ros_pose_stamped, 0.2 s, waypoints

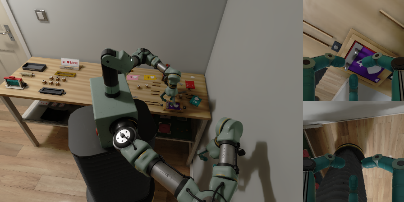R 394 -333 231, 0 1 -100, -87 -49 -1, 36, tips 0 -26 133, 23 13 133, -23 13 133. L 443 252 43, -4 2 -100, 81 58 -2, 35, tips 0 26 132, 22 -13 133, -22 -13 132. Base. Camera -25 -633 990, 25 68 -69, 95 -30 5
right_pose: {position: {x: 0.3937, y: -0.3332, z: 0.2307}, orientation: {x: -0.862, y: 0.507, z: 0.000, w: 0.003}}
right_gripper: {position: 0.0359}
right_thumb: {thumb_x: 0.0000, thumb_y: -0.0260, thumb_z: 0.1328}
right_index: {index_x: 0.0225, index_y: 0.0128, index_z: 0.1326}
right_middle: {middle_x: -0.0225, middle_y: 0.0128, middle_z: 0.1326}
left_pose: {position: {x: 0.4433, y: 0.2524, z: 0.0430}, orientation: {x: -0.458, y: -0.889, z: -0.001, w: 0.023}}
left_gripper: {position: 0.0353}
left_thumb: {thumb_x: 0.0000, thumb_y: 0.0258, thumb_z: 0.1324}
left_index: {index_x: 0.0224, index_y: -0.0127, index_z: 0.1325}
left_middle: {middle_x: -0.0221, middle_y: -0.0125, middle_z: 0.1322}
base: {forward: 0.0000, left: 0.0000, turn_left: 0.000}

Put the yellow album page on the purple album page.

right_pose: {position: {x: 0.3935, y: -0.3330, z: 0.2309}, orientation: {x: -0.862, y: 0.507, z: -0.001, w: 0.004}}
right_gripper: {position: 0.0367}
right_thumb: {thumb_x: 0.0000, thumb_y: -0.0258, thumb_z: 0.1328}
right_index: {index_x: 0.0228, index_y: 0.0129, index_z: 0.1327}
right_middle: {middle_x: -0.0228, middle_y: 0.0129, middle_z: 0.1327}
left_pose: {position: {x: 0.4429, y: 0.2595, z: 0.0568}, orientation: {x: -0.458, y: -0.889, z: -0.001, w: 0.000}}
left_thumb: {thumb_x: 0.0000, thumb_y: 0.0255, thumb_z: 0.1324}
left_index: {index_x: 0.0227, index_y: -0.0130, index_z: 0.1326}
left_middle: {middle_x: -0.0222, middle_y: -0.0127, middle_z: 0.1321}
